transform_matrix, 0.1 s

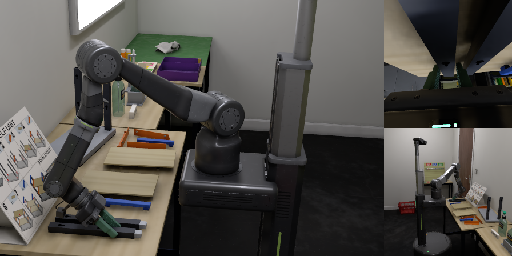R 351 220 799, -71 -1 -70, 0 -100 1, 33. Base. Camera 36 1530 1669, 7 -92 -37, -100 -8 3
matrix: 0.703 0.004 -0.711 0.351 -0.001 -1.000 -0.007 0.220 -0.711 0.005 -0.703 0.799; gripper: 0.033
base: 0.000 0.000 0.000

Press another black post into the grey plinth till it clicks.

matrix: 0.703 0.004 -0.711 0.350 -0.001 -1.000 -0.007 0.219 -0.711 0.005 -0.703 0.799; gripper: 0.000
